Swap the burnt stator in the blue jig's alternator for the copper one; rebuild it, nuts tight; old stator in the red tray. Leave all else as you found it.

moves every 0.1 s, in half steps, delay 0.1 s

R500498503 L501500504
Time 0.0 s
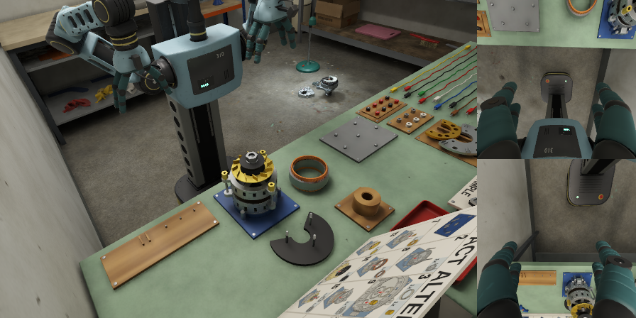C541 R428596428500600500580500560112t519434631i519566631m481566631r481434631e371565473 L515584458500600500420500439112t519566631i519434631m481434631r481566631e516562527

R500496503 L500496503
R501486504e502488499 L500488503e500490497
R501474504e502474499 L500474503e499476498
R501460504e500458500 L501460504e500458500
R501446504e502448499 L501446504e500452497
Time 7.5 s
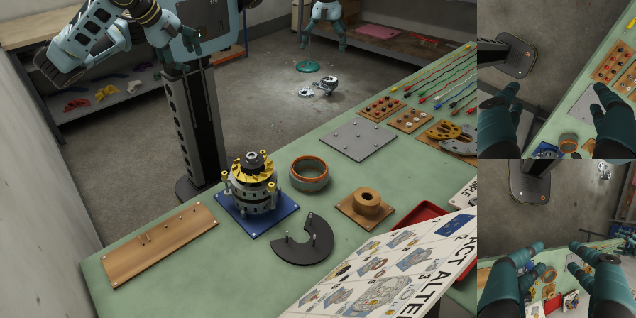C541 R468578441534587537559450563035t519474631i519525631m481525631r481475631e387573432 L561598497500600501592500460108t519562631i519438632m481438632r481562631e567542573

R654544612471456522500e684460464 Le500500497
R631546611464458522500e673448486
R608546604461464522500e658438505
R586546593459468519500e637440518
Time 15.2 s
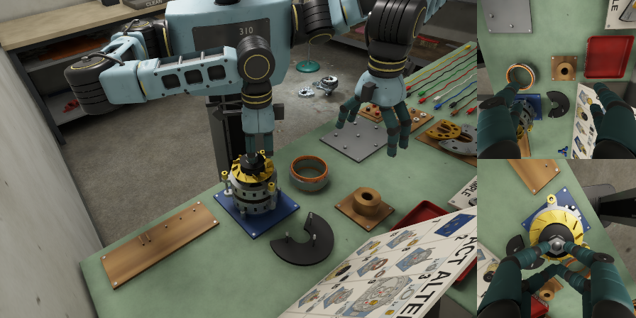C541 R502612381500600500480500598016t519484630i519517631m481504626r481496626e426564382 L559598375500600500558500419108t519562631i519438632m481438632r481562631e604542438

R484498522499346498500
R482498519499346498500
R477498515499346498500
R476498511500346500500
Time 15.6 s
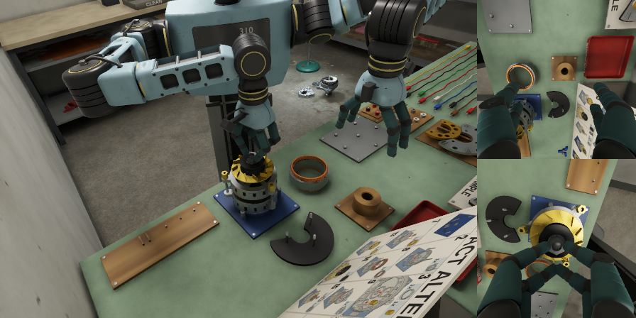C541 R500612384500600500413500550016t519484630i519517631m481504626r481496626e424565382 L559598375500600500558500419108t519562631i519438632m481438632r481562631e604542437

R474498505500346500500
R474498502500346500500
R475500497500346500500i500450452
R476500491499346498500
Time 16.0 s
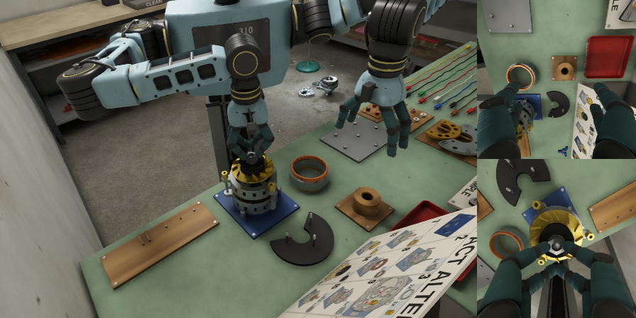C541 R496612384500600501405500469016t519484630i519517631m481504626r481496626e420567383 L559598375500600500558500419108t519562631i519438632m481438632r481562631e604542437

R479498486499346498500
R482498483500346500500
R487498480500346500500
R491498479500346500500
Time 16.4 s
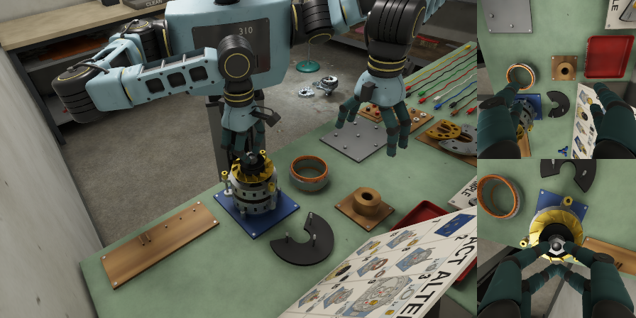C541 R493612381500600500460500408016t519484630i519517631m481504626r481496626e418568383 L559598375500600500558500419108t519562631i519438632m481438632r481562631e604542437

R497498477500346500500
R503498478500346500500
R507498480500346500500
R511498481500346500500
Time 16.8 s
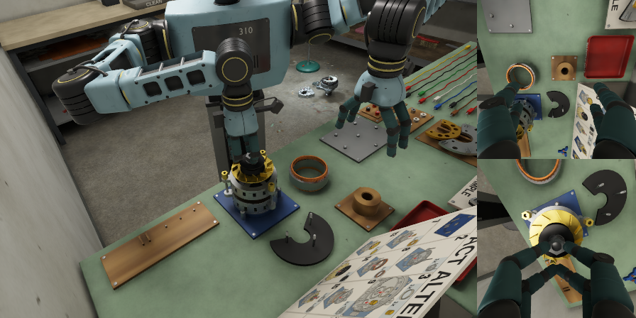C541 R493612377500600500542500409016t519484630i519517631m481504626r481496626e418569383 L559598375500600500558500419108t519562631i519438632m481438632r481562631e604542437

R516498485500346500500
R517498489500354500500
R514498495500394500500
R507500500500438500500
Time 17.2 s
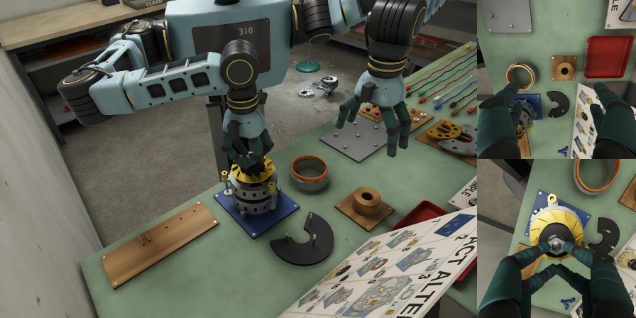C541 R496612375500600500594500465016t519484630i519517631m481504626r481496626e421569383 L559598375500600500558500419108t519562631i519438632m481438632r481562631e604542438

hold
hold
hold
hold
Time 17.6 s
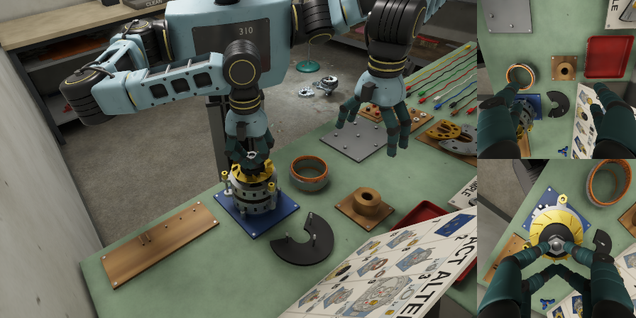C541 R497612375500600500597500476016t519484630i519517631m481504626r481496626e421569383 L559598375500600500558500419108t519562631i519438632m481438632r481562631e604542438

R497498502500504500500t500529484i500457467m500469475r500531475
R497498502500508500500t500510496i500482493m500488494r500512494
R497498502500512500500t500499500i500501500m500501500r500499500
R497500502500512500500t500497500i500503500m500503500r500497500
R497500502500514500500t500496500i500505500m500504500r500496500
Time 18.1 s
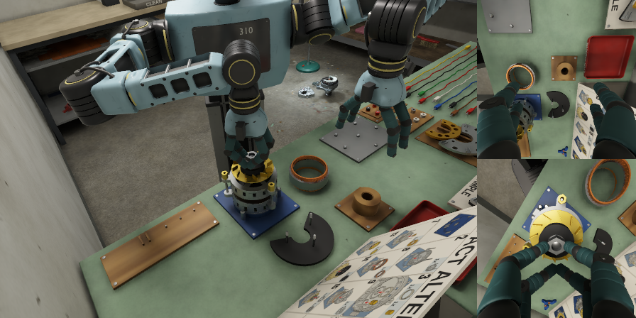C541 R496612375500600500596500472021t519482630i519518631m481507627r481493627e421569383 L559598375500600500558500419108t519562631i519438632m481438632r481562631e604542438

R495500504500520500500t500488501i500511500m500516503r500484503
R489500506500556500500t500488501m500518504r500482504
R485498509500598500500t500494501i500506500m500516503r500484503
R482498516500630500500m500510502r500490502
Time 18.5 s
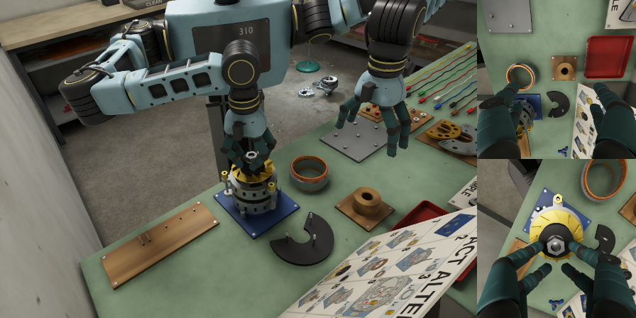C541 R496612375500600500589500455042t519470631i519528631m481521630r481479630e420569383 L559598375500600500558500419108t519562631i519438632m481438632r481562631e604542438

R482498519500646500500e482490503
R485500524500650500500e487488503
R491500524500654500500e491492502
R495498526500654500500m500501500r500499500
